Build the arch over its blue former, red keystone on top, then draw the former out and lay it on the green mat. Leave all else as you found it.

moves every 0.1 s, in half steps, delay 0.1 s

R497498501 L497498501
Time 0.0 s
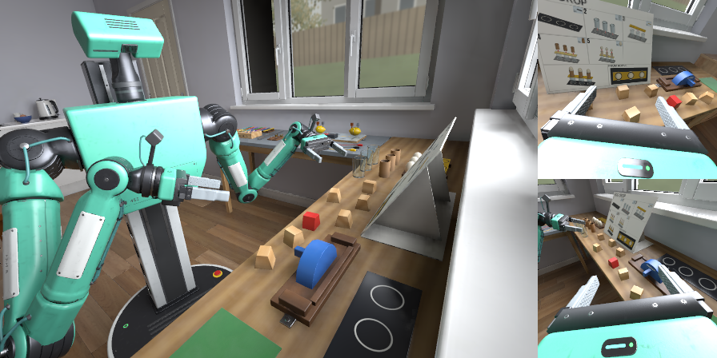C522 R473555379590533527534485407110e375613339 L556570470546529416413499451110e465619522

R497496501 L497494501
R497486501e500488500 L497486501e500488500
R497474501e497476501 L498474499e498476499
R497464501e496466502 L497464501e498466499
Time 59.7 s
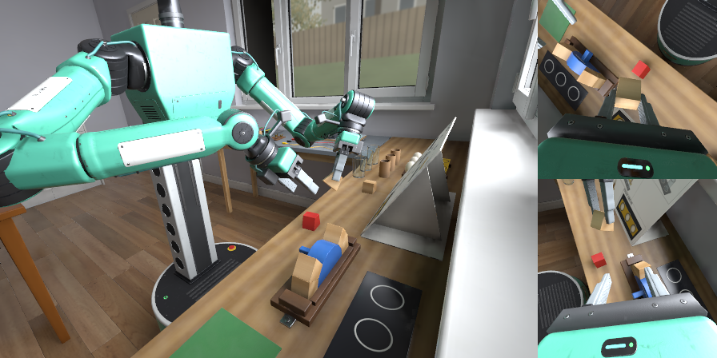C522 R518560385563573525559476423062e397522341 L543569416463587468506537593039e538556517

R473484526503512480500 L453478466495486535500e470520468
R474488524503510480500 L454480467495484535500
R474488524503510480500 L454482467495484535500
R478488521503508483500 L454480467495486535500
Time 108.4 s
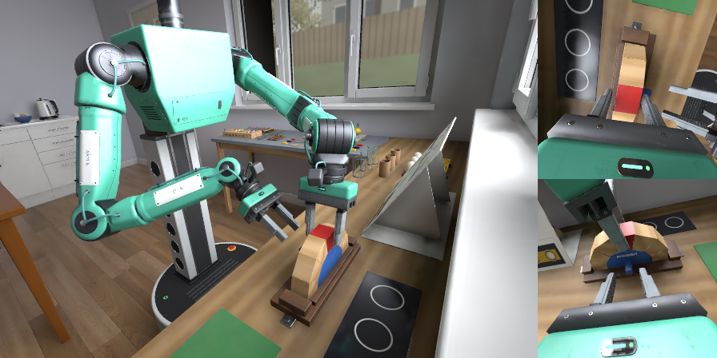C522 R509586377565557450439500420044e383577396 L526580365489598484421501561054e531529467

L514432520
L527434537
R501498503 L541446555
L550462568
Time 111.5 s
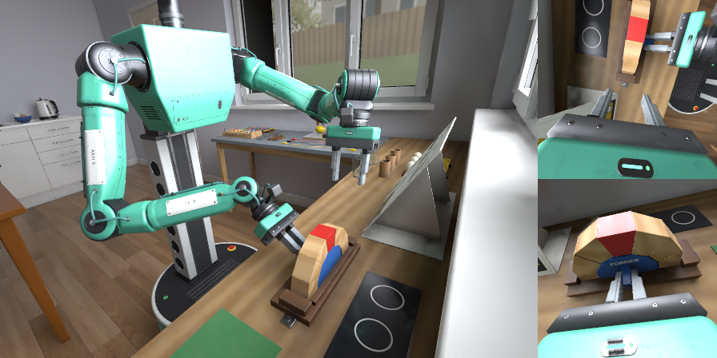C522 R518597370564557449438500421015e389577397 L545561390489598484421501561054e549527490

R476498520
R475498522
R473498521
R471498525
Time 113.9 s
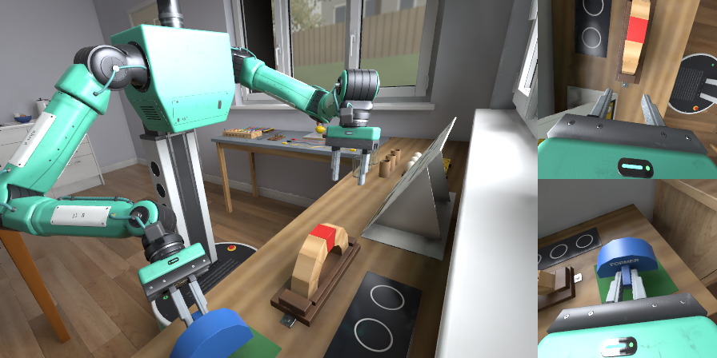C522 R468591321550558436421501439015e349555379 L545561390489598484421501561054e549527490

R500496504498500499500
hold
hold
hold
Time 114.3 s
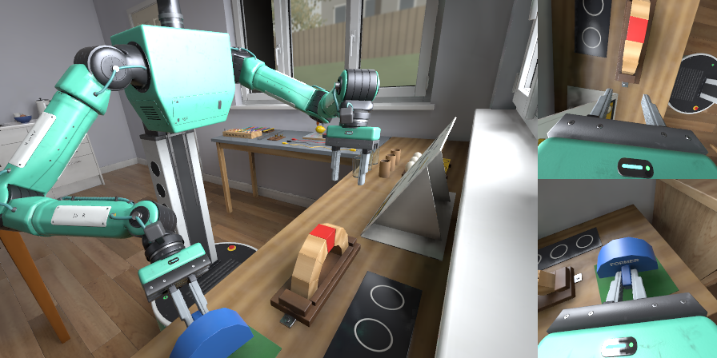C522 R468591321550558435421501439015e349556379 L545561390489598484421501561054e549527490

hold
hold
R501496503
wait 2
R499510502497502501500
R499522502497504501500
R499532502
R500536500
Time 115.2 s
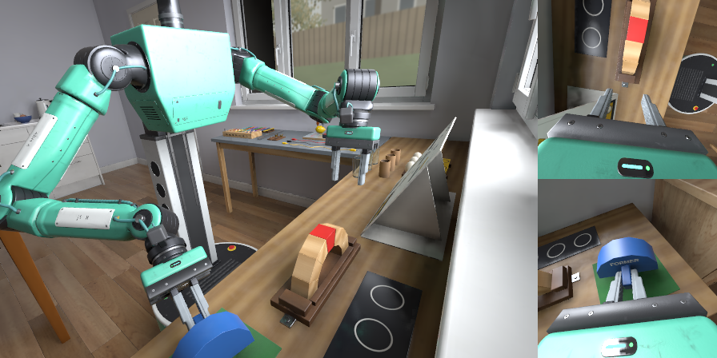C522 R468594321549557434420500440015e350557380 L545561390489598484421501561054e549527490

R499528502
R499518502500500500525
hold
R499502502
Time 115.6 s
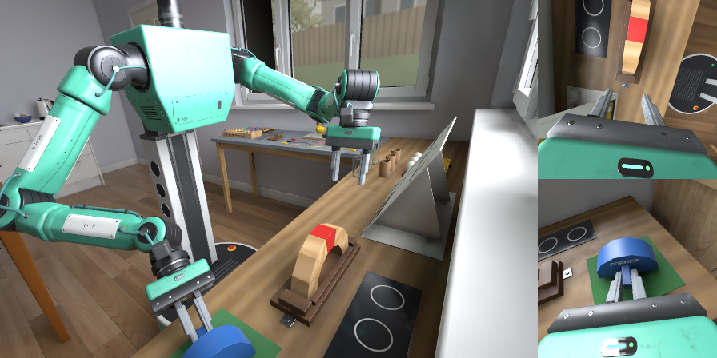C522 R468601321549557434420500440030e352560382 L545561390489598484421501561054e549527490

hold
R498496503
R493488512
R486480522
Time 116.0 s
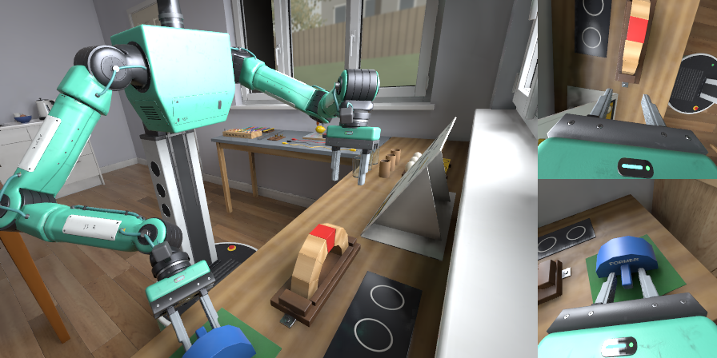C522 R468601321549557434420500440040e351559383 L545561390489598485421501561054e549527490

R476468535
R469454544500500500532e465484511
R466440547
R469430544
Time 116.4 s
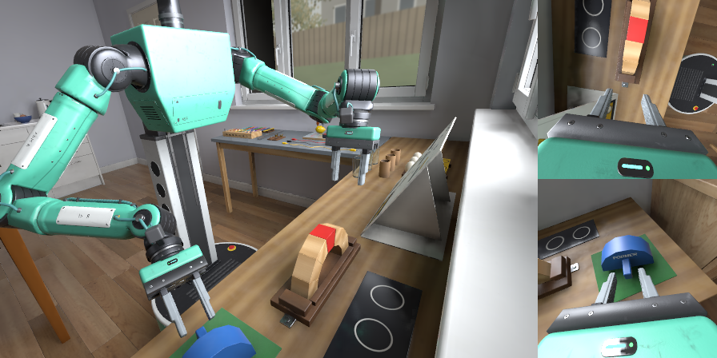C522 R462593329549558434420500440053e343555384 L545561390489598484421501561054e549527490

R472432539
R476438535
R483454527
R490468517e492496502
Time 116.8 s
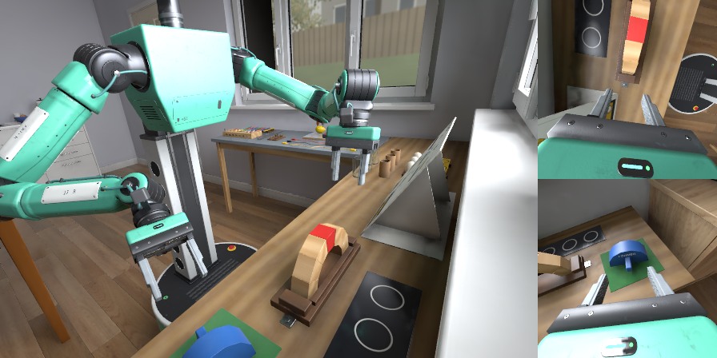C522 R456579337549557434420500440072e336549383 L545561390489598484421501561054e549527490

R495484509e498502503
R498494503e502502501
Re503502499
hold
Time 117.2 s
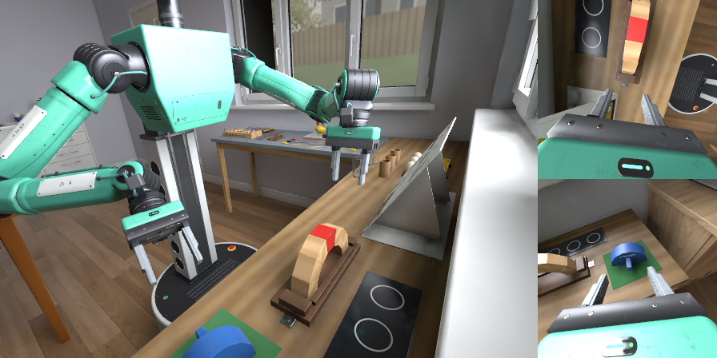C522 R455576338549557434420500440072e335549383 L545561390489598484421501561054e549527490

hold
hold
hold
hold
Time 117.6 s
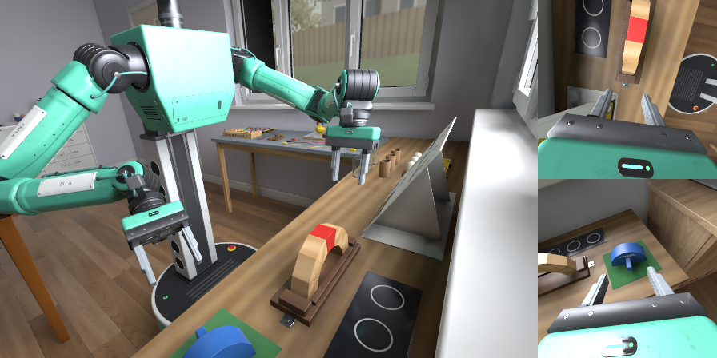C522 R455577338549557434420500440072e335549383 L545561390489598484421501561054e549527490

hold
hold
hold
hold
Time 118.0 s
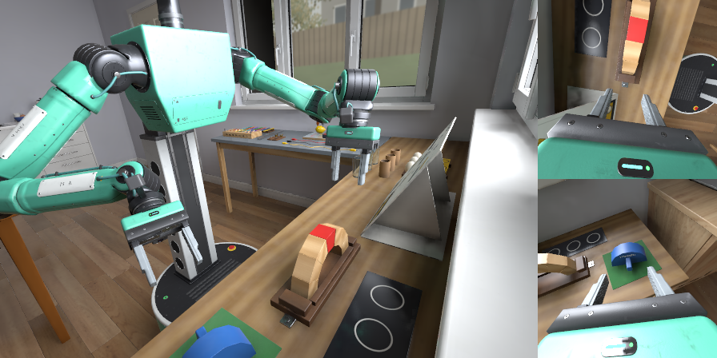C522 R455577338549557434420500440072e335549383 L545561390489598484421501561054e549527490

done
